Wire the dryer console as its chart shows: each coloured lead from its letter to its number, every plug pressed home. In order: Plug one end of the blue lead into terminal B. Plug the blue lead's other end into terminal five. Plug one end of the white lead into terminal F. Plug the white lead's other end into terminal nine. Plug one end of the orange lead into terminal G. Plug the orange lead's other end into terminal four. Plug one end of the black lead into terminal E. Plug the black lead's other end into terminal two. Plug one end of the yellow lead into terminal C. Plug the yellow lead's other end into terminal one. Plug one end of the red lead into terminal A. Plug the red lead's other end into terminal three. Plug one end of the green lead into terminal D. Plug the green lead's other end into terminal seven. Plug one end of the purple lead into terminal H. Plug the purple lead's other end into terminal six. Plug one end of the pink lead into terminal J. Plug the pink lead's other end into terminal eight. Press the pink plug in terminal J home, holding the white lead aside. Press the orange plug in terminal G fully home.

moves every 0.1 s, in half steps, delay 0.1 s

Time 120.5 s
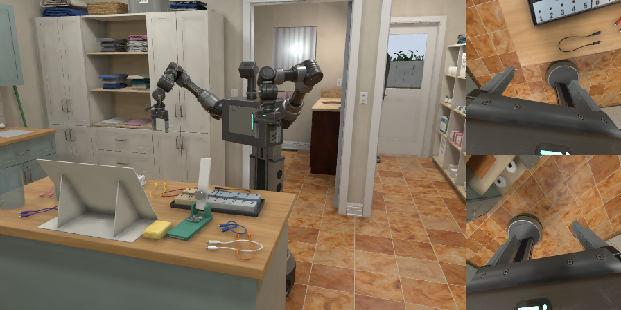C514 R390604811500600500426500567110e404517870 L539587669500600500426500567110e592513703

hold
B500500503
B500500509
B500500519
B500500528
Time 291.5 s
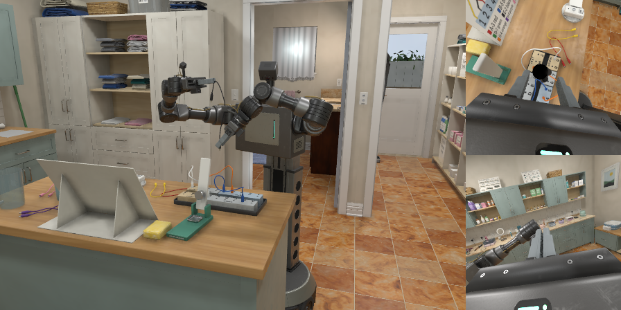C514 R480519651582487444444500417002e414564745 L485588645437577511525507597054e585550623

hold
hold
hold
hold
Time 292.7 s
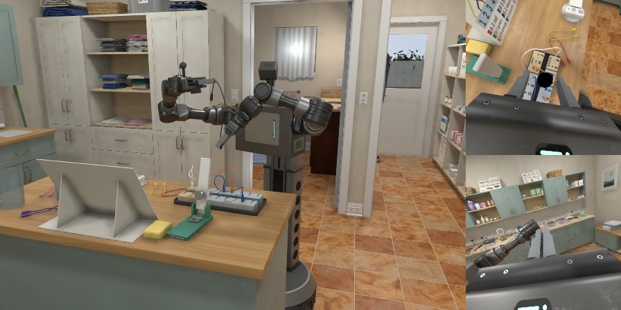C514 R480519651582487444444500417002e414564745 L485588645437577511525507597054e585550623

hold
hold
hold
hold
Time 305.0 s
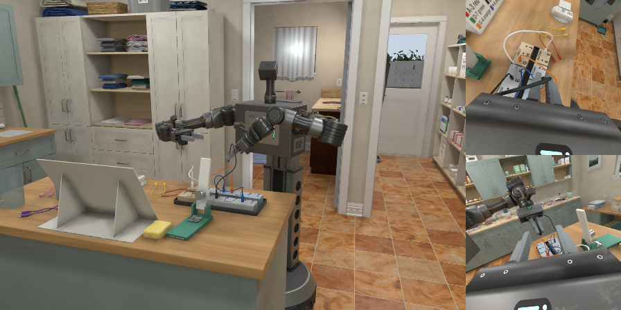C514 R458587671574503433433501426050e403596783 L496605650430568521525495597010e603570618

R410582554538538532500 L600556459492502491500
R409580557541538528500 L579560466494502492500
R407582558543538525500 L551566476495500493500
R407582558545538522500 L518572490
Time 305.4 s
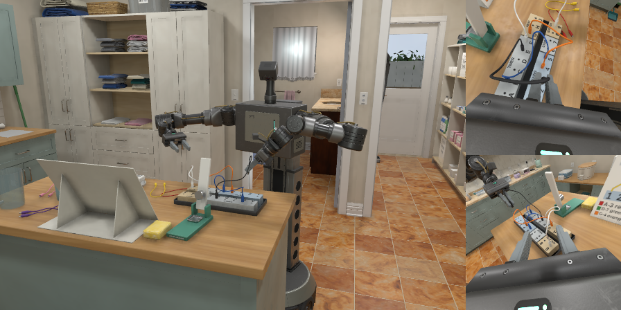C514 R439603682549536421415500448050e402586800 L516617642434573518525499597010e622575621

R408582560545538518500 L491574500
R417582556541536515500 L482566504e481532497
R433580547535530511500 L484550503e486518497
R453574533526520509500 L494534501e491514500
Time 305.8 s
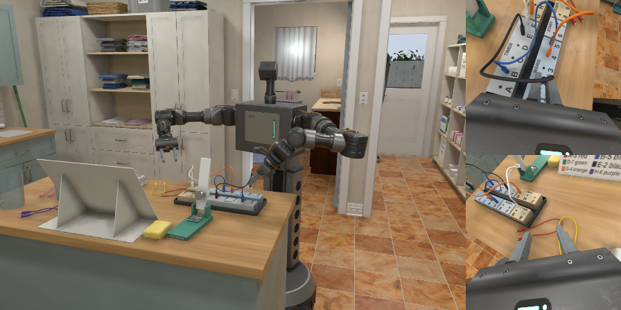C514 R420621694521565427404501473050e402582807 L517632641435574517525500597010e623583621

R476566519515512504500 L500518500
R491548508507506501500 L500506500
R497530503
R500512500
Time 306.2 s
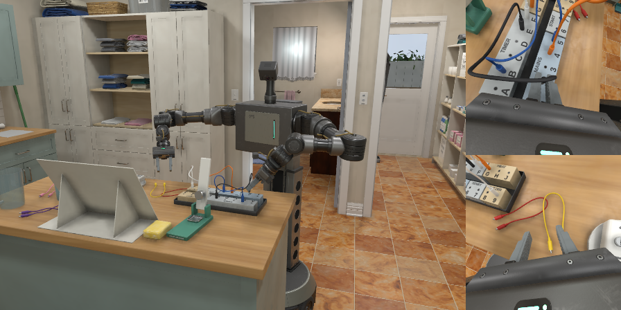C514 R414634699511574434401500483050e402584807 L516637641435574517525500597010e622585621

hold
hold
hold
hold
hold
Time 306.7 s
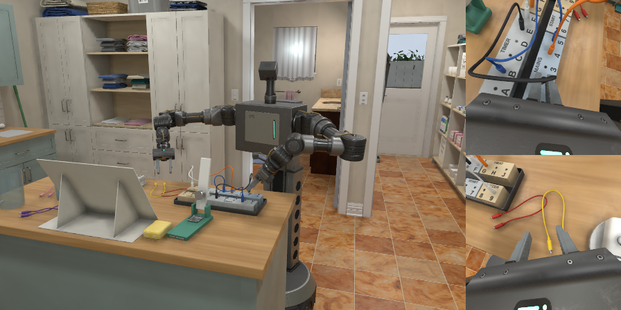C514 R414636699511574434401500483050e402585807 L516637641435574517525500597010e622585621

R501508493500500500496 L500504500
R502516484 L502510499
R505534467500500500496 L502516499
R507548456500500500496 L500520500
R510554452500500500496e498524451 L500526500
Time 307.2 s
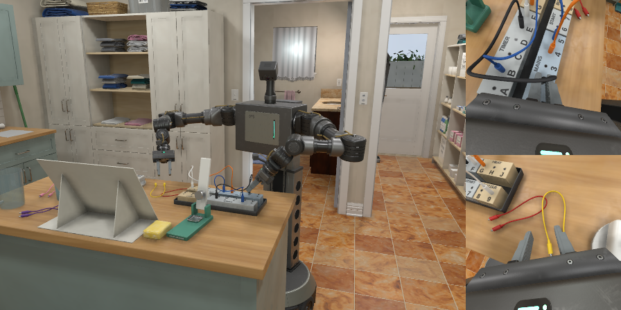C514 R414639696511574434401500483043e402587803 L516639641435574517525500597010e622586621

R506550458500500500496 L502530499
R504542474500500500496 L502528499
R500534489500500500496
R498520496500500500496 L502512499
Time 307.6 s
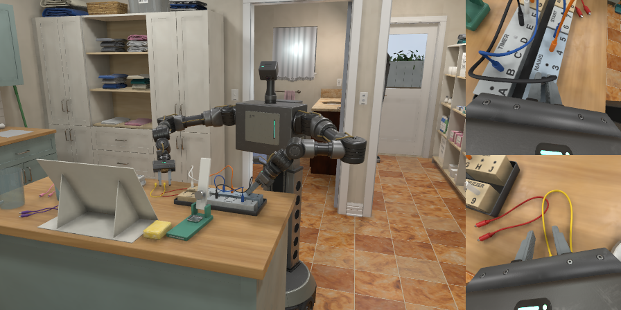C514 R416650688512574434402500483035e402592794 L516641641434573517525501597010e623588622

R499514498500500500496 L502504499
R501506497500500500496
R499502498501500502496 L500502500
R502502499500500500497
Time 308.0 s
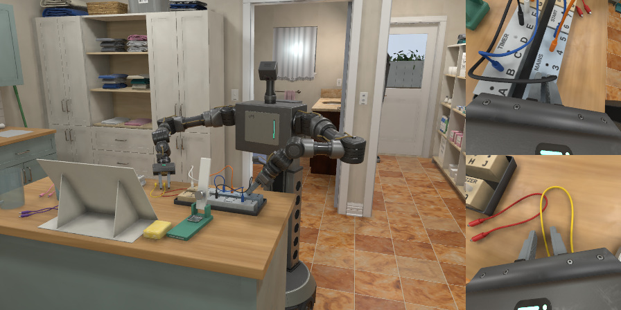C514 R415652688512574434402500483027e402594795 L516641641435574517525500597010e622588621

hold
hold
R501502497500500500496 L500502500499500498512
hold
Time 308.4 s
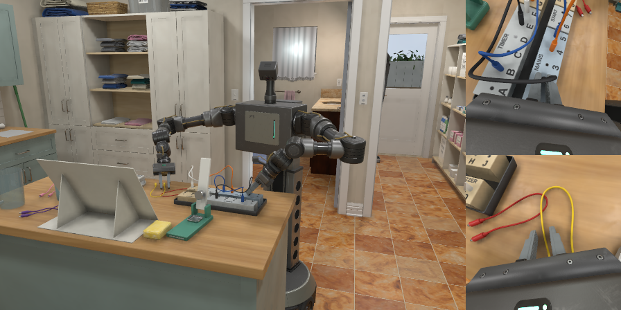C514 R416653688511574434402500483024e402594795 L516641641435574517525500597010e622587621

R501502497502500499496
L500500500
R499502498500500500496
hold
